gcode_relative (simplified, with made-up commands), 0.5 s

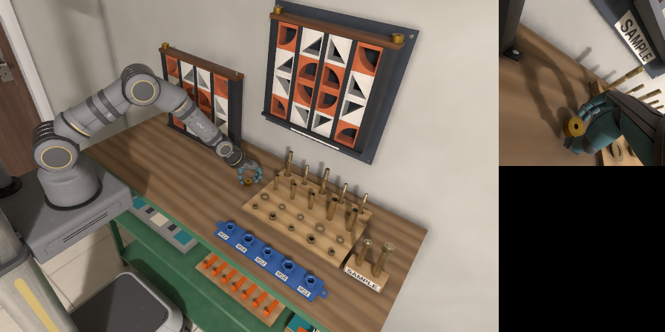R 545 -250 809, 0 0 -100, 86 -51 0, 38, tips 13 14 104, 18 64 105, 3 65 105. Base. Camera -172 -784 1599, 62 46 -63, 63 -78 4

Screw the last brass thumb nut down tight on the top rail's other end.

G91 G1 X0.2 Y0.0 Z-0.8 A0.0 B0.0 C0.0 S23.8
M100 (thumb) 0.2 6.1 0.0
M100 (index) 0.0 -5.9 0.0
M100 (middle) 0.1 -5.8 0.0
